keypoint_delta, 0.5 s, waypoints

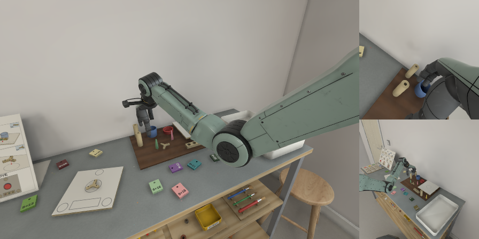R -179 378 659, 0 100 -1, -43 1 90, 83, tips 19 7 149, 31 110 150, 8 109 150, -13 48 80. Base. Camera 500, -2 46 89, 100 5 0

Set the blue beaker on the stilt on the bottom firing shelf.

R507491569463501511538499496t500507500i500492500m500493500r500500500 B500500500
